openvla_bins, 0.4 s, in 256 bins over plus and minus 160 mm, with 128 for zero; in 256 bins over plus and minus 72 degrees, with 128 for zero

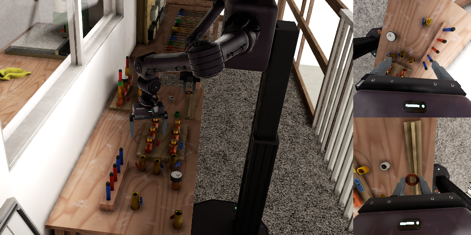R 68 -142 2216, -6 85 52, 99 11 -5, 36. L -108 57 1533, -6 86 51, -97 8 -24, 110. Base. Camera 1097, 6 -86 -51

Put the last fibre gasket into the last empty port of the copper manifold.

112 158 60 128 128 128 75 128 128 128 128 128 128 255 128 128 128
